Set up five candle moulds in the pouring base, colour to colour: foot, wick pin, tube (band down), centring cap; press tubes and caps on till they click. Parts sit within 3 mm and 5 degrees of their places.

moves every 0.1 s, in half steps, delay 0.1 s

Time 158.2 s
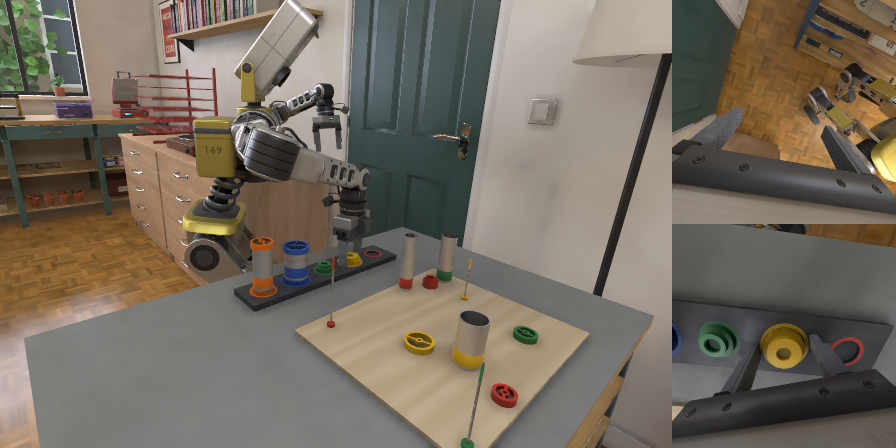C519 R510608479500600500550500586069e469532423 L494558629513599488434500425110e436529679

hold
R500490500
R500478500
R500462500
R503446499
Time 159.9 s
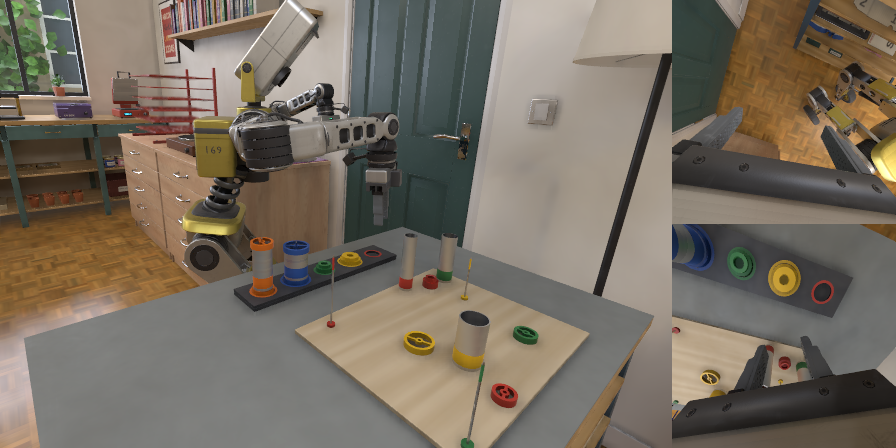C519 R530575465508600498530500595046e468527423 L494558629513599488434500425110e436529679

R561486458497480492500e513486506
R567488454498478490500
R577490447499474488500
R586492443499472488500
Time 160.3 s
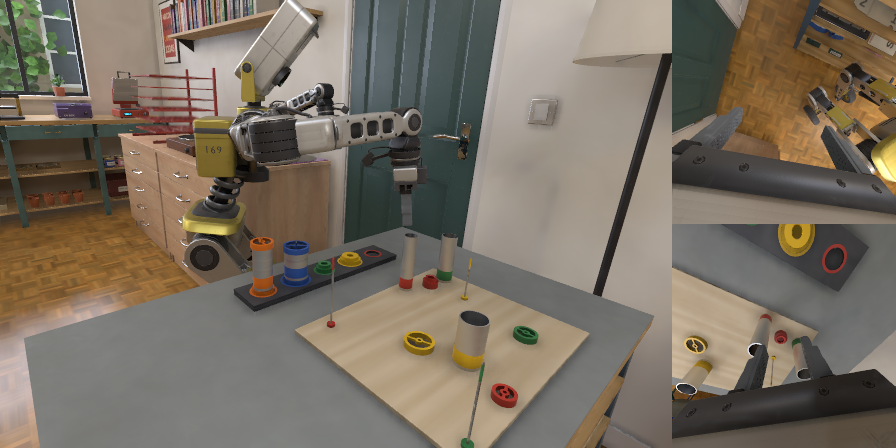C519 R545572455515599498513500599046e472525425 L494558629513599488434500425110e436529679

R585492445499474488500
R579494448499474488500
R570502453499476488500
R560508460500480491500
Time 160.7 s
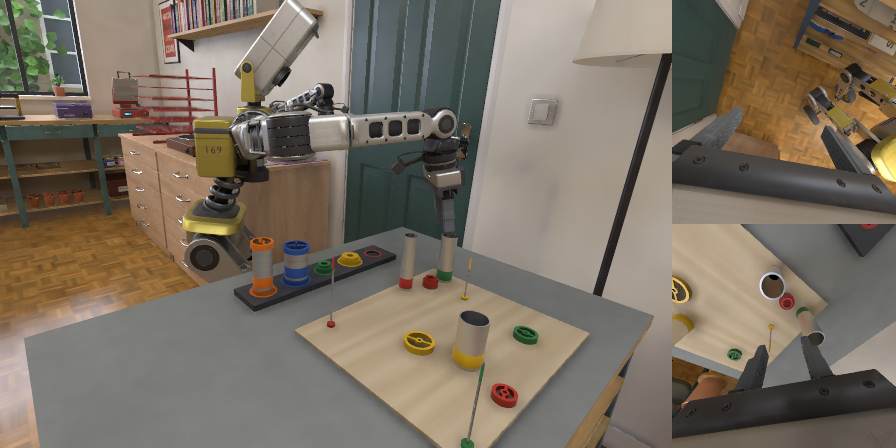C519 R563571443523597502494500600046e479523428 L494558629513599488434500425110e436529679

R550514468499484493500
R540522475499488493500
R527530484500492496500
R516532490501494498500
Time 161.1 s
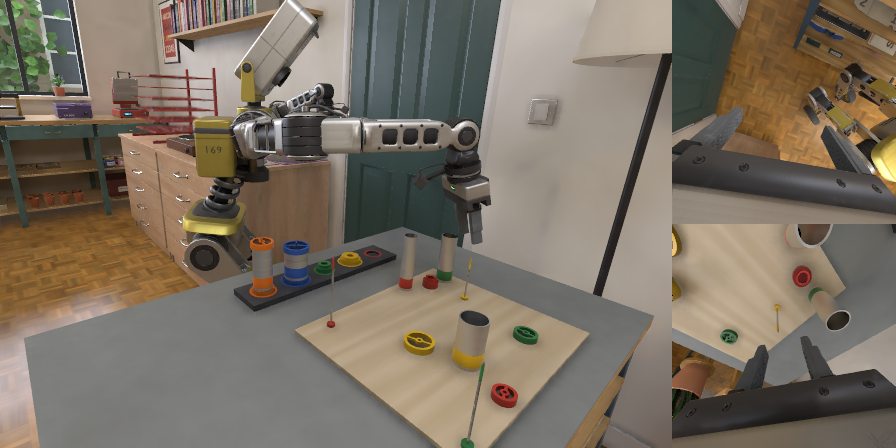C519 R572576438527596504484500599046e485524431 L494558629513599488434500425110e436529679

R507526494
R503518499
hold
R500504500
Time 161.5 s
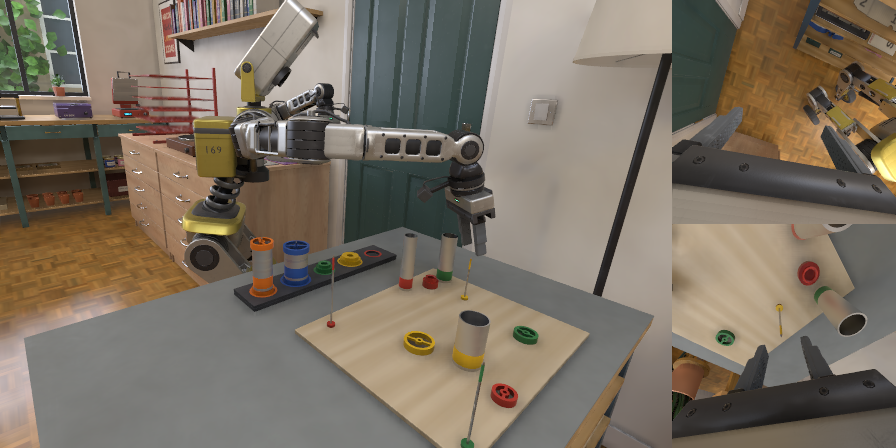C519 R573580437527596505483500599046e486526432 L494558629513599488434500425110e436529679

hold
hold
hold
R499508497500500500476
R497518497
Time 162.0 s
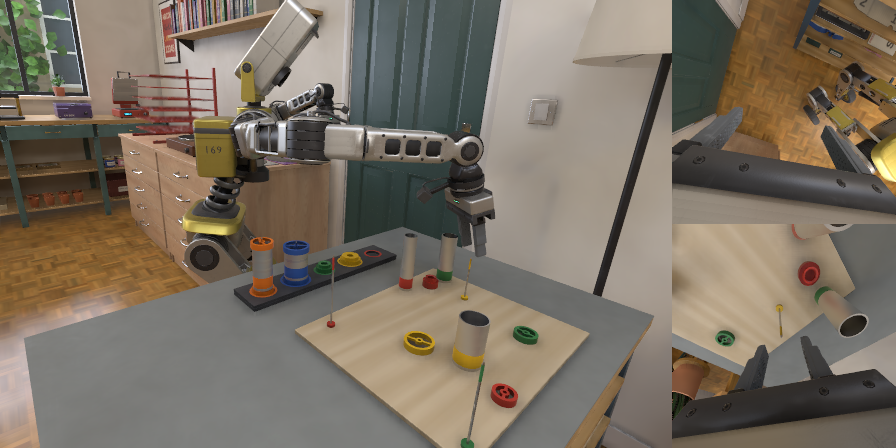C519 R573580437527596505483500599044e486526432 L494558629513599488434500425110e436529679

R499532497e500502500
R500538500
R500530500
R500520500
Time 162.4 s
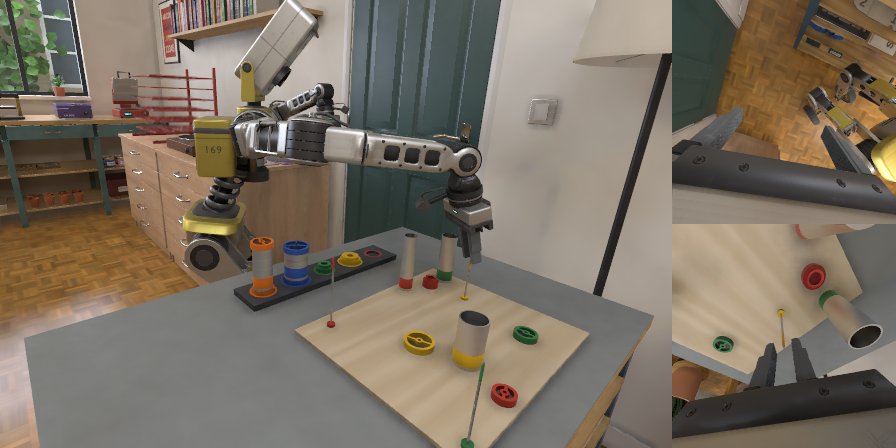C519 R572587437527596505483500599022e486527432 L494558629513599488434500425110e436529679

R500508500
hold
R500500500501500498478
hold
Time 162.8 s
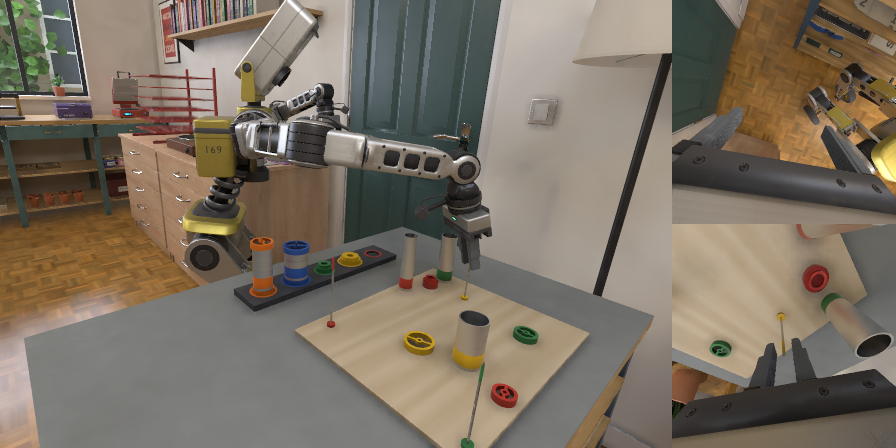C519 R572589437527596505483500599022e486527431 L494558629513599488434500425110e436529679

hold
hold
hold
hold
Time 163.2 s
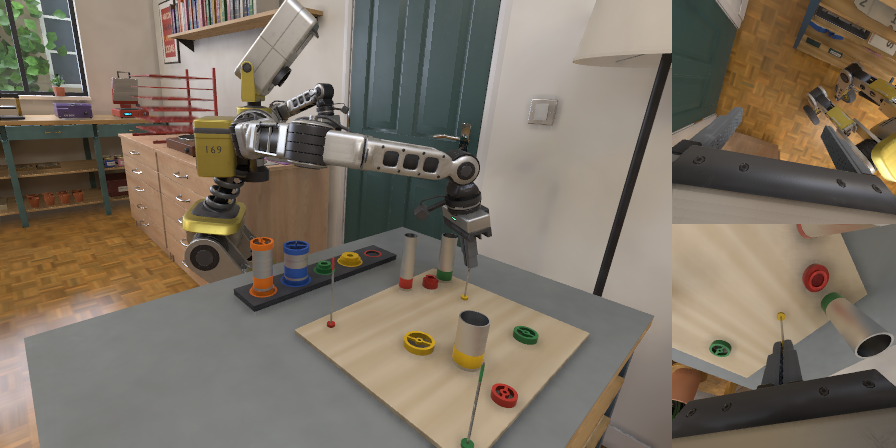C519 R572589437527596505483500599002e486527431 L494558629513599488434500425110e436529679

R500492500
R499482502
R497468503500496500500
R496460505500492500500
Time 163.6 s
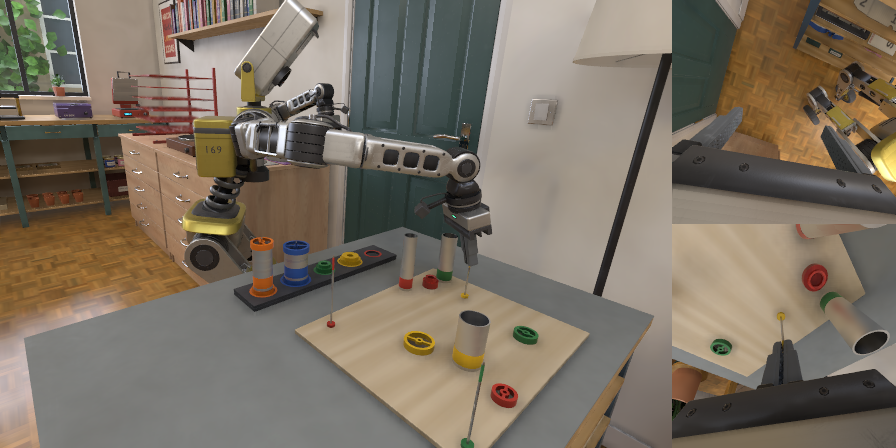C519 R572586437527596505482500598002e485526431 L494558629513599488434500425110e436529679

R491464509500488500500
R488474516499482502500
R481486522499474502500
R475492526500468500500
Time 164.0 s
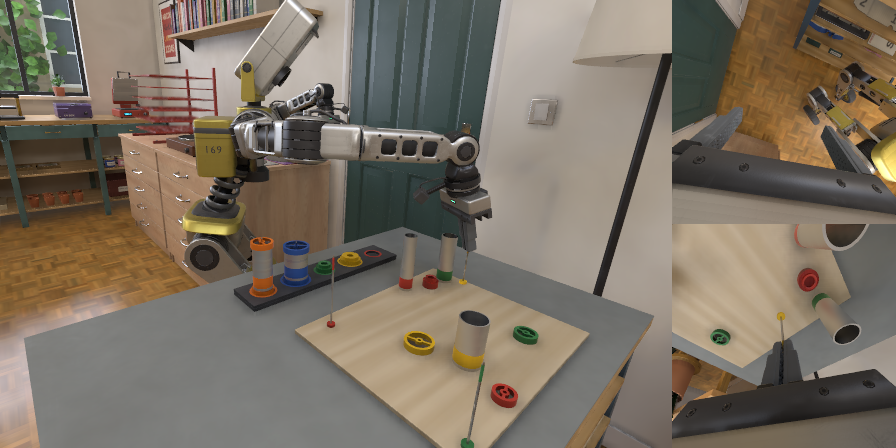C519 R570579439526596508471500596002e483525430 L494558629513599488434500425110e436529679

R470494528500466500500
R466496531500466500500
R463498533500464500500
R457498535502464501500
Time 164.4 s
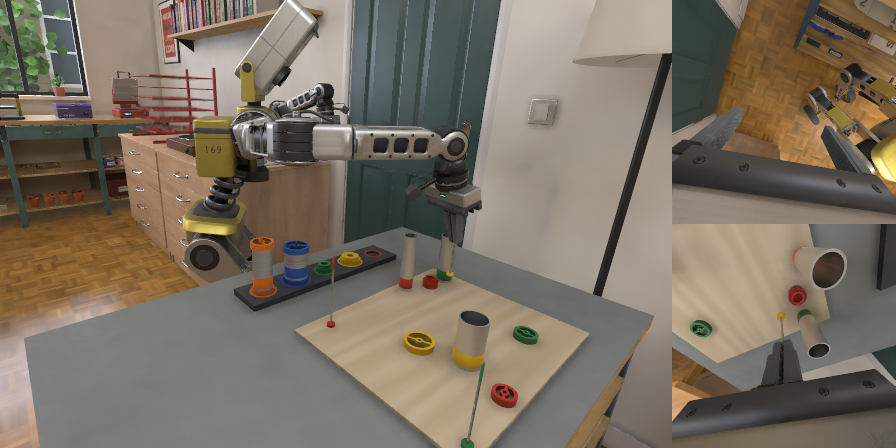C519 R563578446524596514447501585002e478526427 L494558629513599488434500425110e436529679

R455498536502466501500
R452498537500466500500
R447498537500464500500
R445498538502464501500
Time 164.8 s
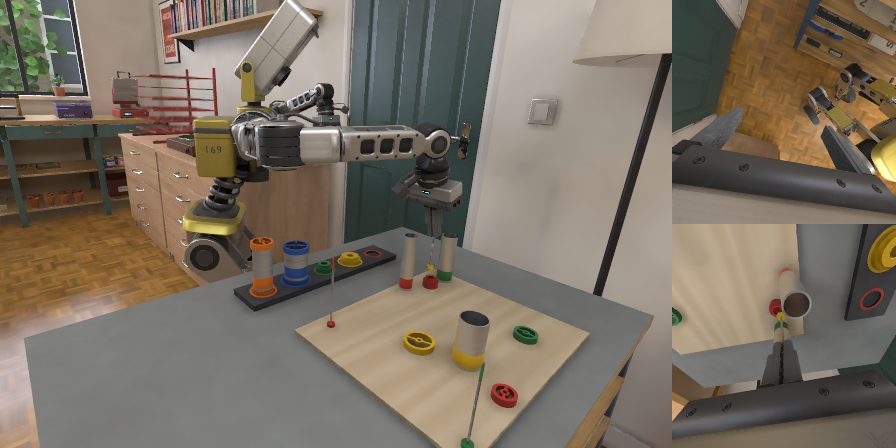C519 R552577454519596520426501567002e471528424 L494558629513599488434500425110e436529679

R442498539502464501500
R440496540499464502500
R434496542499464502500
R432498543502466501500
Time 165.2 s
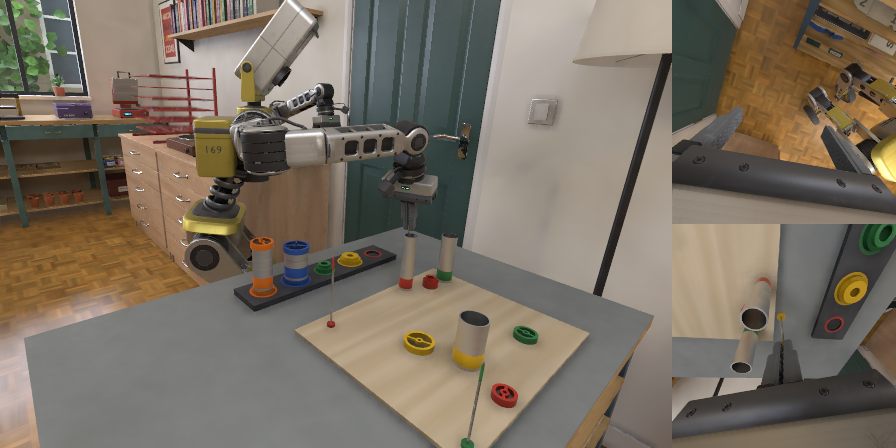C519 R539577463512596524410500544002e465530422 L494558629513599488434500425110e436529679

R429498544502466501500
R426498545499464502500
R426500545500466500500
R428504542502470501500
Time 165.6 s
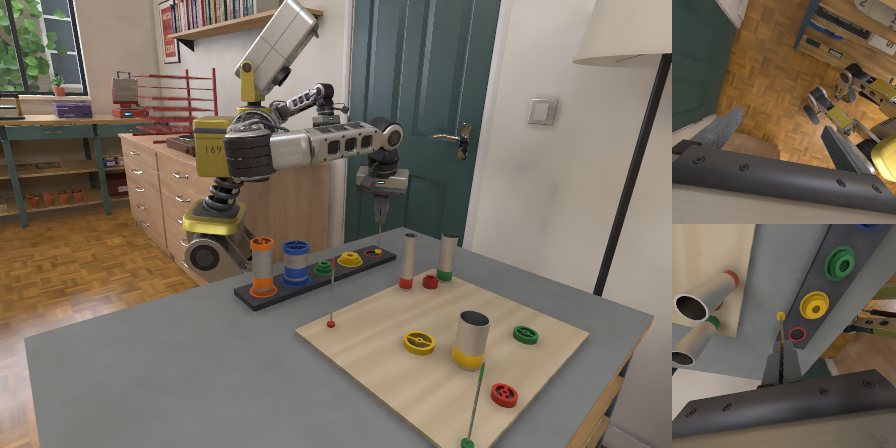C519 R523576473506596526402501519002e458532420 L494558629513599488434500425110e436529679

R440510534501474503500
R455514526499480502500
R473514516500490500500
R489512506502496501500
